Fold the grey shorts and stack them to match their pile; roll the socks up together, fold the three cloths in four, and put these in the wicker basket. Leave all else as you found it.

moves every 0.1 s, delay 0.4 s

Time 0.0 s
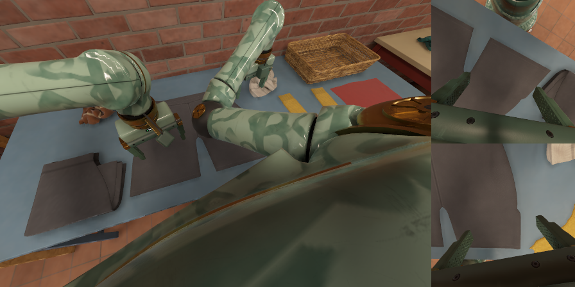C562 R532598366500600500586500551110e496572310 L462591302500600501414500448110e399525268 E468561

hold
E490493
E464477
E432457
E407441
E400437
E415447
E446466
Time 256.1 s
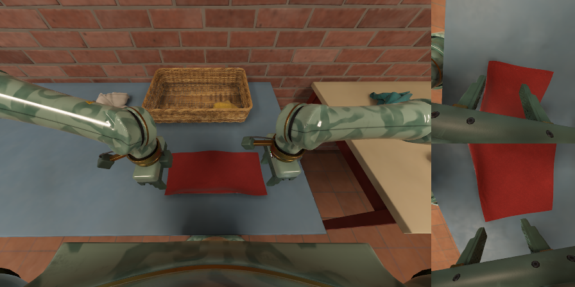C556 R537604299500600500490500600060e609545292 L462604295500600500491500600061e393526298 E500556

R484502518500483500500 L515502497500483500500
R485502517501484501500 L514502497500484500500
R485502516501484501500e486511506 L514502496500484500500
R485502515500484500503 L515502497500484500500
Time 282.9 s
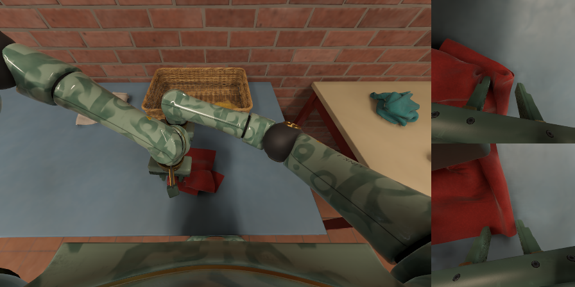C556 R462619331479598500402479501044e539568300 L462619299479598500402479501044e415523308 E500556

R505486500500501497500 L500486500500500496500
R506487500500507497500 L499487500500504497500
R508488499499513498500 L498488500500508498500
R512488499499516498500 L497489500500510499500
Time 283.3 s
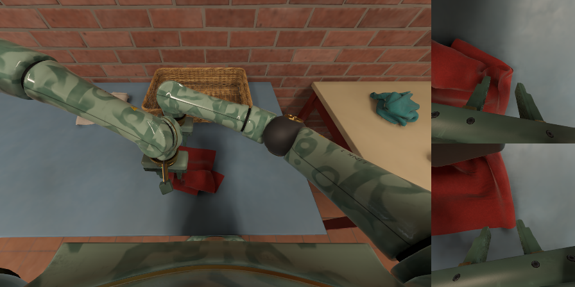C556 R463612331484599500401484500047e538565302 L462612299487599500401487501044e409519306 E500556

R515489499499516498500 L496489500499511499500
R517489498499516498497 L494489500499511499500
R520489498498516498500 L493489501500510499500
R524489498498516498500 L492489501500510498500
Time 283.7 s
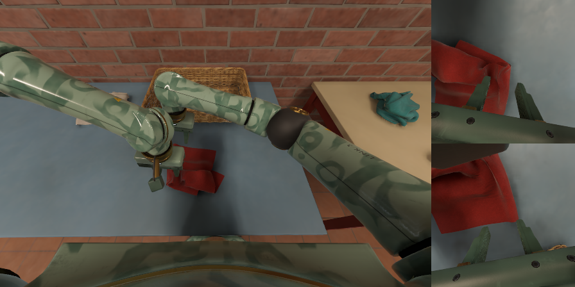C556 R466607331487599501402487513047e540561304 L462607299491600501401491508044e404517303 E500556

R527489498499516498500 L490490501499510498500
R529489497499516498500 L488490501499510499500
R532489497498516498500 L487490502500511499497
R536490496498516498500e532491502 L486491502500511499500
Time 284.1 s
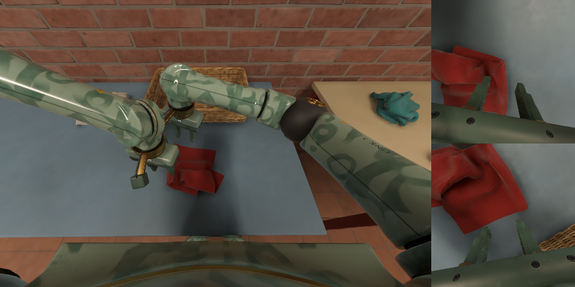C556 R474602331490599502408490537044e547557307 L459602300493600501403493524044e399515299 E500556

R538491496498516498497 L485491502499510499500
R540491496498516498500 L484491502499510499500
R543491496499516498500 L483492503500510499500
R545492495499516498500 L482493502500510499500
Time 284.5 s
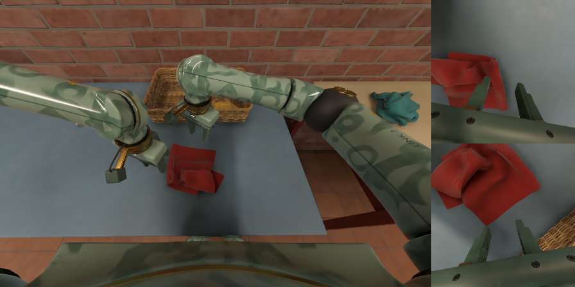C556 R487597329493600503419493558044e559552309 L453598301495600501408495540041e391515294 E500556

R547492495498516497500 L481493502499510499500
R550493495498516497500 L480493503499510499500
R552493495498516498500e544491483 L479494503500510499500
R554493494498516498500e544493479 L479495503500510499500
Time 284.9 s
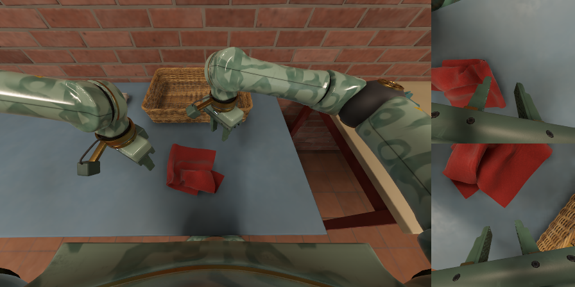C556 R505594327495600503436495576041e575548308 L446594302498600501415497553041e382516286 E500556

R552494494498514498500 L479495502500510499500
R532497496499509498500 L486497501500506500500
R512499498
hold
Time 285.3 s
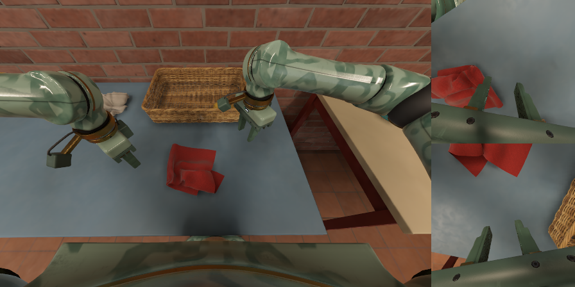C556 R526591325498600501456498590041e593543302 L437592303500600500425500566041e374519277 E500556

hold
hold
hold
R499501498500498500500 L507502502500508500500
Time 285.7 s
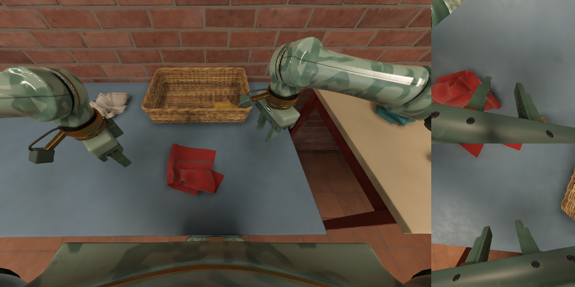C556 R538590323500600500466500594041e604541296 L433591304500600500430500571041e370522271 E500556

R498503495500495500500 L513504504500515500497
R498504494500494501500 L515505505500518500500
R497503493500495501500 L516504504500518500500
R497503493500495500500 L515504504500518500500
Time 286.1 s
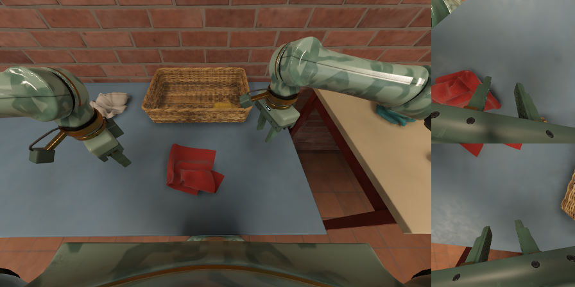C556 R538590323500600500466500594041e604540296 L433591304500600500430500572041e370521271 E500556

R498503493500494500500 L515505504500518499500
R498503494500495500500 L515505504500517499500
R498503494500495500500 L515504504500518500500
R497503493500494500500 L515504504501518500500
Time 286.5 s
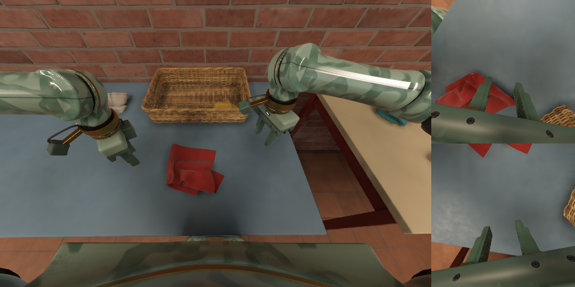C556 R536591321500600500459500591041e604542296 L440593306499600500452500588038e374521278 E500556

R497503493500494500500 L515505504500518499500
R497503493500495500500 L515505504500518499500
R498503493500495500500 L515504504500518500500
R498503494500495500500 L515504504500517500500
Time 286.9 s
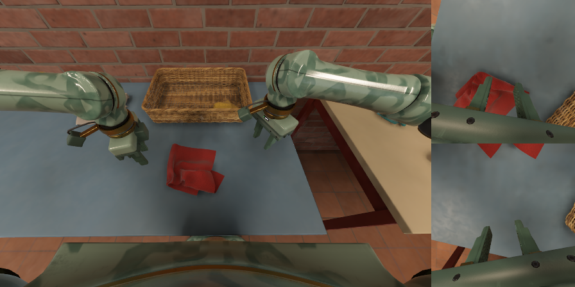C556 R535593318500600500450500587041e604544296 L447596308499600500481500598038e381522286 E500556

R498503494500495500500 L515504504501517499497
R497503493500494500500 L515505504501518499497
R497503493500494500500 L515505505500518500500
R498503494500495500500 L515504504500518500500
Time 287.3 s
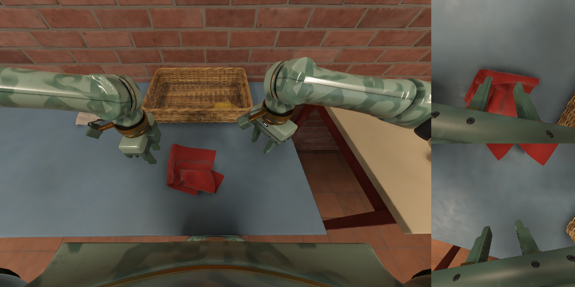C556 R534594316500600500444500583041e604545296 L453598310500600500505500600038e385524291 E500556

R498503494500495500500 L515504504500517500500
R497503493500495500500 L515505504500517500500
R497503493500495500500 L515505504500518499500
R498503494500495500500 L515504504500518499500
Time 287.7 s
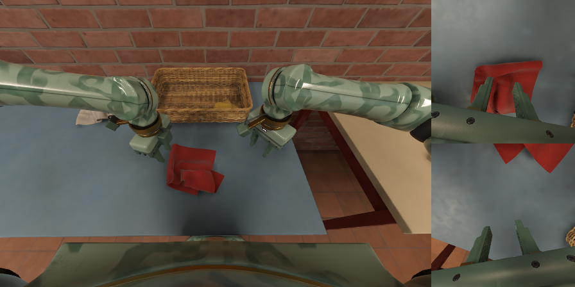C556 R533596313500600500437500578041e603546296 L460600312500600500531500595035e390526296 E500556

R498503494500494500500 L515504504501518500500
R498503493500494500500 L515505504501518500500
R498503493500495500500 L515505504500518500500
R497503493500495501500 L515504504500517499500
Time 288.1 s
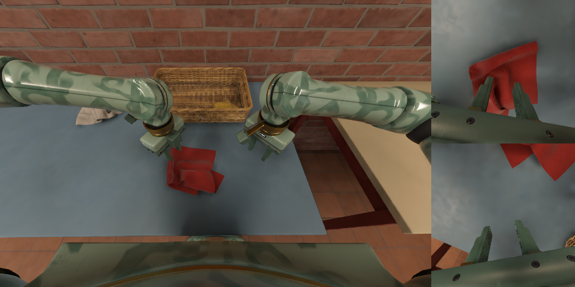C556 R532597310500600500432500573041e603548296 L466602314500600499555501583035e396529301 E500556

R497503493500495501500 L515504504500517499500
R498503494500495500500 L515505505501518500500
R498503494500495500503 L515505504501518500500
R497503493500494500500 L515504504500518499500
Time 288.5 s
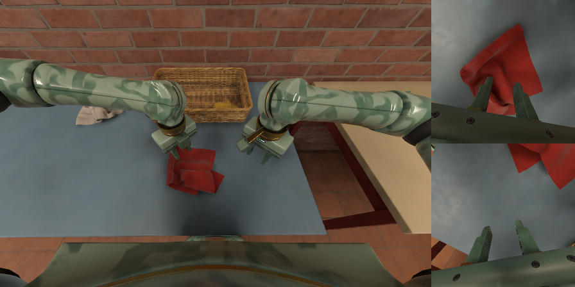C556 R531599308500600500426500567041e602549296 L473604316499600500576501565035e403532304 E500556

R497503493500494500500 L515504504500517499497
R497503494500495500500 L515505504500517500500
R498503494500495500500 L515505504500518500500
R498503493500495500500 L515504504500518500500
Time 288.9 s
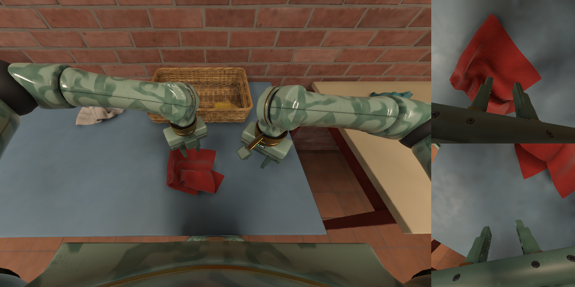C556 R530601305500600500421500561044e602551296 L479606318500600500591500542035e409536307 E500556

R497503493500495500500 L515504504501518499500
R497503494500495500500 L515505504501518499500
R498503494500495500500 L514504504500516500500
R499501496500497500500 L509502502500510500500
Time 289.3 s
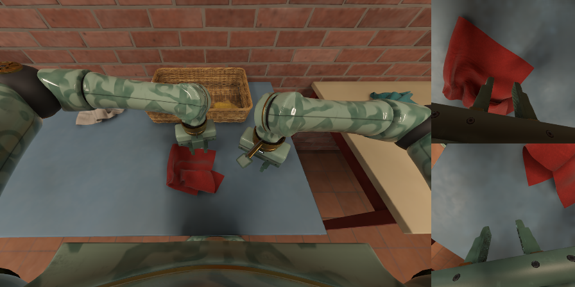C556 R529602303500600500416500554044e601552296 L486609320500600500599500517032e415540309 E500556

hold
hold
hold
R500500499 L500507505500501500500
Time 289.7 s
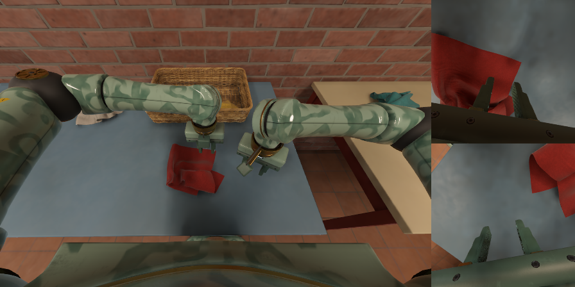C556 R528604300500600500412500548044e599554296 L492611321500600500600500491032e422543311 E500556

L500514509500503500500
L500517508500503500500
L500515505500503500500e503508499
L500513502
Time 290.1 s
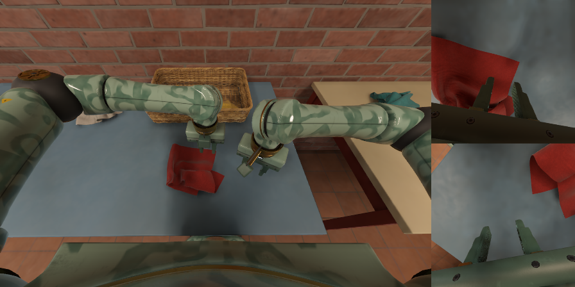C556 R528604300500600500412500548044e600554296 L492611322500600500600500490032e422544311 E500556

L500512501
L500511500
L500509499
L500505499
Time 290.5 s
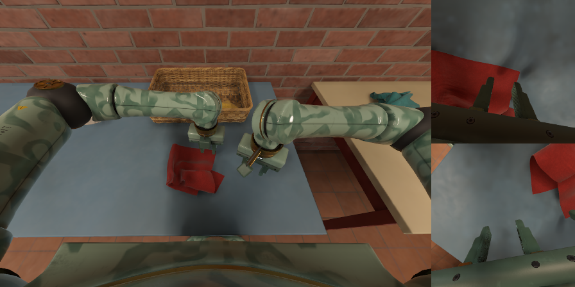C556 R528604300500600500412500548044e600554296 L492619325500600499599500486032e423549310 E500556

hold
hold
L500500500500500500490
L500500500500500500490
